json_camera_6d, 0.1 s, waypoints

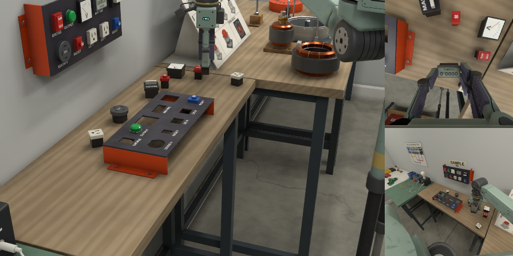R 38 -198 1460, -1 89 45, 7 -45 89, 49. Camera 578, 0 -89 -45
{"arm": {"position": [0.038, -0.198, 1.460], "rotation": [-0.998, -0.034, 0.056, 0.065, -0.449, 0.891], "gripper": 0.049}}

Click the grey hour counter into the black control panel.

{"arm": {"position": [0.005, -0.190, 1.393], "rotation": [-0.723, 0.310, -0.617, -0.690, -0.329, 0.644], "gripper": 0.037}}
